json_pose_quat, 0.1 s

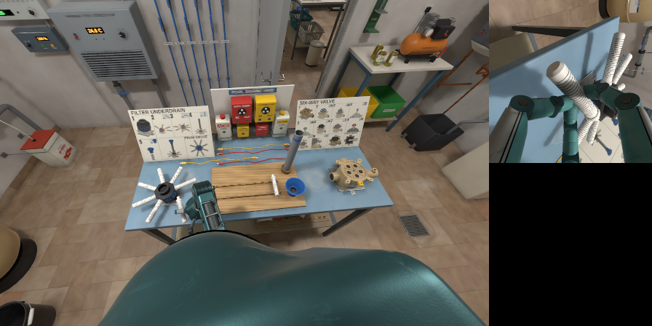R 471 90 928, 47 53 -70, 73 21 65, 11, tips 0 -6 145, 24 14 154, -7 4 148. Base. Head -26 55. Camera 95 -31 1711, 52 -25 -82, -44 -90 0
{"arm": {"position": [0.471, 0.090, 0.928], "rotation": [0.059, 0.501, 0.775, 0.381], "gripper": 0.011, "thumb": [0.000, -0.006, 0.145], "index": [0.024, 0.014, 0.154], "middle": [-0.007, 0.004, 0.148]}, "base": [0.000, 0.000, 0.000], "head": [-0.451, 0.960]}

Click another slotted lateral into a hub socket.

{"arm": {"position": [0.466, 0.121, 0.914], "rotation": [-0.017, 0.500, 0.782, 0.372], "gripper": 0.021, "thumb": [0.000, 0.009, 0.135], "index": [-0.021, -0.012, 0.118], "middle": [0.021, -0.012, 0.122]}}
